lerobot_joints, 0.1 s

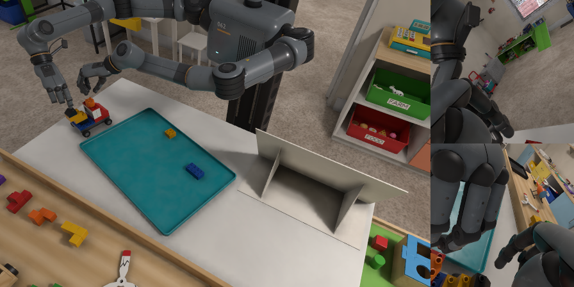R joints 58 71 -48 71 119 -76 -64, 630 -367 914, 2 2 -100, 32 95 2, 25, tips 16 17 123, 26 75 125, 6 44 74, -13 41 66. L joints 87 4 -82 76 38 -44 63, 531 -344 928, 18 -23 -96, -61 73 -29, 7, tips 15 -34 123, 24 -57 126, 6 -58 126, -14 -58 122. Torso joints 578. Base. Camera 1008 502 1607, -59 -36 -72, -59 80 8
{"right_j1.pos": 58.0, "right_j2.pos": 71.1, "right_j3.pos": -48.2, "right_j4.pos": 70.6, "right_j5.pos": 118.6, "right_j6.pos": -76.0, "right_j7.pos": -64.3, "right_grip.pos": 27, "right_thumb_x.pos": 16.4, "right_thumb_y.pos": 17.3, "right_thumb_z.pos": 123.3, "right_index_x.pos": 26.1, "right_index_y.pos": 74.9, "right_index_z.pos": 124.8, "right_middle_x.pos": 5.6, "right_middle_y.pos": 43.7, "right_middle_z.pos": 74.5, "right_ring_x.pos": -13.2, "right_ring_y.pos": 40.7, "right_ring_z.pos": 66.3, "left_j1.pos": 86.7, "left_j2.pos": 3.7, "left_j3.pos": -82.4, "left_j4.pos": 75.8, "left_j5.pos": 38.3, "left_j6.pos": -43.5, "left_j7.pos": 63.2, "left_grip.pos": 8, "left_thumb_x.pos": 15.5, "left_thumb_y.pos": -34.1, "left_thumb_z.pos": 123.1, "left_index_x.pos": 24.4, "left_index_y.pos": -57.3, "left_index_z.pos": 125.9, "left_middle_x.pos": 5.6, "left_middle_y.pos": -58.4, "left_middle_z.pos": 125.6, "left_ring_x.pos": -13.6, "left_ring_y.pos": -58.3, "left_ring_z.pos": 122.2, "t1.pos": 578.3, "forward.pos": 0.0, "left.pos": 0.0, "turn_left.pos": 0.0}

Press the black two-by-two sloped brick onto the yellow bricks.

{"right_j1.pos": 58.4, "right_j2.pos": 74.0, "right_j3.pos": -46.0, "right_j4.pos": 68.3, "right_j5.pos": 120.2, "right_j6.pos": -80.9, "right_j7.pos": -66.5, "right_grip.pos": 40, "right_thumb_x.pos": 16.4, "right_thumb_y.pos": 8.4, "right_thumb_z.pos": 123.3, "right_index_x.pos": 27.1, "right_index_y.pos": 83.9, "right_index_z.pos": 124.8, "right_middle_x.pos": 5.6, "right_middle_y.pos": 44.0, "right_middle_z.pos": 74.3, "right_ring_x.pos": -13.3, "right_ring_y.pos": 40.7, "right_ring_z.pos": 66.4, "left_j1.pos": 87.7, "left_j2.pos": 9.7, "left_j3.pos": -79.8, "left_j4.pos": 85.2, "left_j5.pos": 39.9, "left_j6.pos": -48.0, "left_j7.pos": 63.3, "left_grip.pos": 63, "left_thumb_x.pos": 15.5, "left_thumb_y.pos": -7.3, "left_thumb_z.pos": 122.5, "left_index_x.pos": 27.0, "left_index_y.pos": -85.2, "left_index_z.pos": 125.8, "left_middle_x.pos": 5.6, "left_middle_y.pos": -84.8, "left_middle_z.pos": 125.2, "left_ring_x.pos": -15.6, "left_ring_y.pos": -80.8, "left_ring_z.pos": 121.6, "t1.pos": 578.2, "forward.pos": 0.0, "left.pos": 0.0, "turn_left.pos": 0.0}
